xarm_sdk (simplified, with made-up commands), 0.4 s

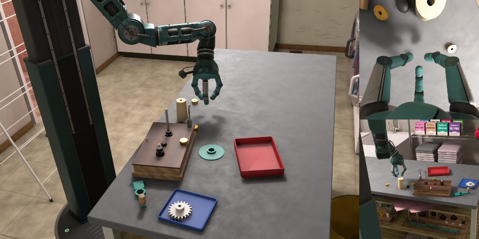R 395 281 68, -1 1 -100, -59 81 1, 29, tips 0 -24 152, 19 11 151, -19 11 151. Base. Camera 1213 -666 747, -61 59 -52, 73 68 -7
arm.set_servo_cartesian([394.5, 280.8, 68.0, 179.6, -0.1, -144.1])
arm.set_gripper_position(164)
arm.move_thumb(0.0, -23.5, 151.6)
arm.move_index(19.1, 11.1, 151.1)
arm.move_middle(-19.1, 11.0, 151.0)
base.move(0.0, 0.0, 0.0)

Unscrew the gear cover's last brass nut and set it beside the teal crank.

arm.set_servo_cartesian([452.9, 199.6, 81.7, 180.0, 0.0, -162.6])
arm.set_gripper_position(196)
arm.move_thumb(0.0, -25.2, 152.8)
arm.move_index(22.0, 12.6, 152.3)
arm.move_middle(-22.2, 12.6, 152.3)
base.move(0.2, 0.0, 0.0)
